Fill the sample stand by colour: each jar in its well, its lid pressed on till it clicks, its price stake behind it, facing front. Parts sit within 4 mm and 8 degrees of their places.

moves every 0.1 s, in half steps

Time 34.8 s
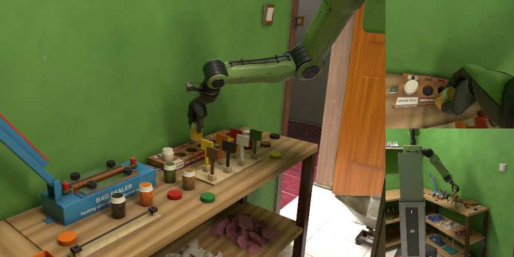C518 R501598557499600499466500594033t515522624i524570625m506570626r490542557e584540544

R490510508
hold
hold
hold
B500500496
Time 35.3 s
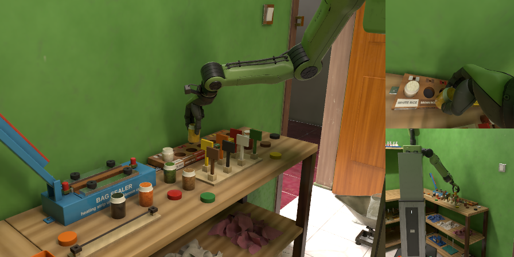C518 R500600558499600500463500593033t515522624i524570625m506570626r490542557e583540544

B500500485
B500500468
R504500503 B500500452
B500500440
B500500432
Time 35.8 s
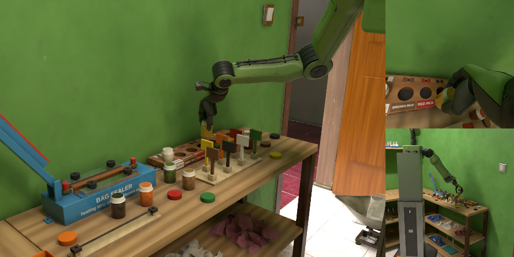C518 R514600573499600500476500597033t515522624i524570625m506570626r490542557e595540549

R502500500500502500500 B500500429
B500500430
B500500437
B500500447
R498498498 B500500461
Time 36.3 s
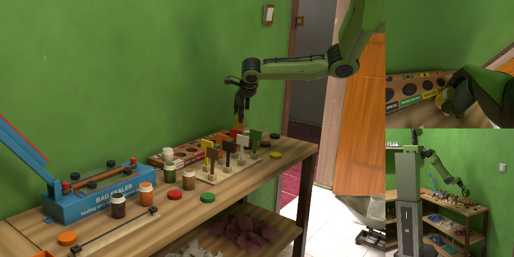C518 R545600596499600500500500600033t515522624i524570625m506570626r490542557e617540553

B500500476
hold
R496498499500498500500
hold
hold
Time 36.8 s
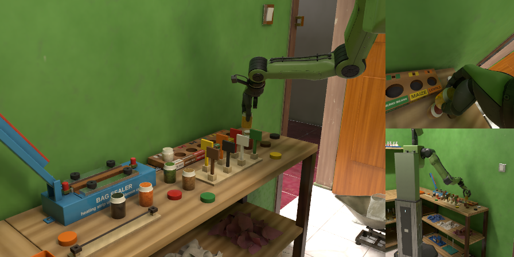C518 R550600599499600500504500600033t515522624i524570625m506570626r490542557e621540553

hold
R487504506500492500500
R468512511500484500500
R448522517498474500500t500518496m501491497r500501499
R435532523498466500500
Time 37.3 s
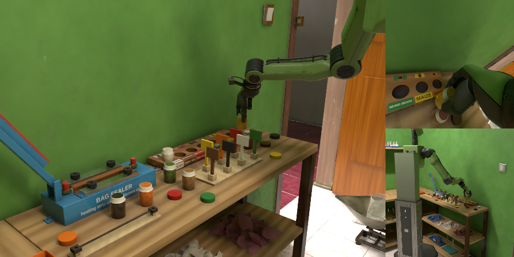C518 R544602602499600499493501600033t515522624i524570625m506570626r490543556e616541552

R428536526500464500500
R431536525502464498500
R444530519502470498500
R461522512502480500500
R481510507502490500500
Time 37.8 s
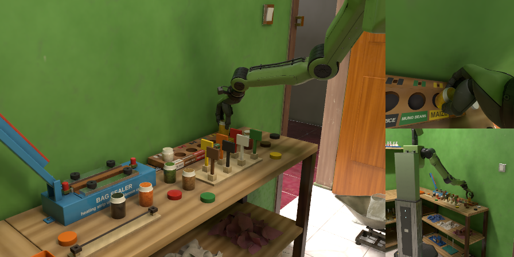C518 R529611607500600499467501594033t514522624i524569625m507570626r490543556e600541550

hold
Rt502518496
hold
R500500500
R500504500500498500500
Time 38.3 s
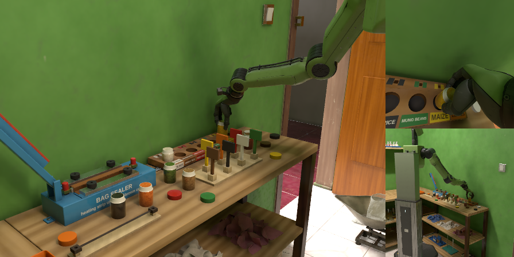C518 R528611607500600500464500593033t515522624i524569625m507570626r490543556e599541550

R500508500
R502510500500498502500
R500510500500498502500
R500512500500496500500
R500510500t503518496i498491498
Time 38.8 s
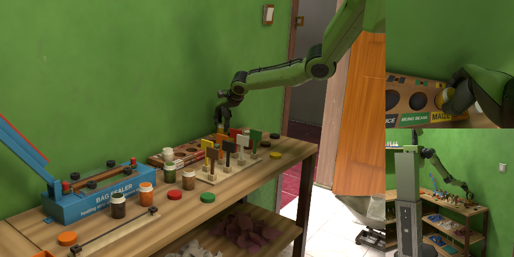C518 R528614608500600500462500592033t515522624i524569625m507570626r490543556e598541549

R500510500500498500500
R500510500500498500500
R500510500500496500500
R500510500
R500510500500496500500
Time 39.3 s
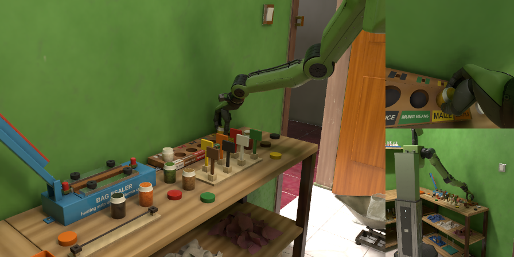C518 R528617608500600500460500591033t516521624i523570625m507570625r490543556e597541549

R500510500t501514497i499493498m499493497
R500508500t500505499i500498499m500498499
Rt500499500i500501500m500501500
Rt500498500i500502500m501502500
Rt500497500i500503500m500503500
